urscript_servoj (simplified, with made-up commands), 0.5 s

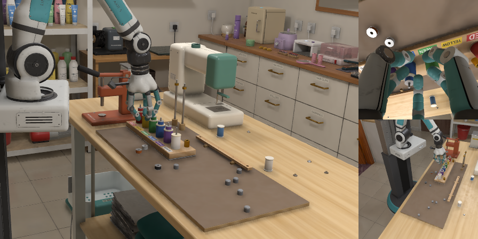R joints -19 6 138 0 29 -17, 415 123 913, 11 4 -99, 81 58 12, 33, tips 0 -24 146, 23 -8 146, 14 19 147, -14 20 146, -23 -7 147. Torso joints 653. Camera 179 -1447 1410, 21 93 -31, 98 -21 5
servoj([-0.3285, 0.1045, 2.4097, 0.0083, 0.5053, -0.2950])
rq_move(202)
set_thumb([0.000, -0.024, 0.146])
set_index([0.023, -0.008, 0.146])
set_middle([0.014, 0.019, 0.147])
set_ring([-0.014, 0.020, 0.146])
set_little([-0.023, -0.007, 0.147])
set_torso([0.653])

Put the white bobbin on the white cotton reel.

servoj([-0.1596, 0.1809, 2.5573, 0.0114, 0.1995, -0.1990])
rq_move(201)
set_thumb([0.000, -0.024, 0.147])
set_index([0.024, -0.008, 0.147])
set_middle([0.015, 0.019, 0.147])
set_ring([-0.015, 0.021, 0.147])
set_little([-0.022, -0.007, 0.147])
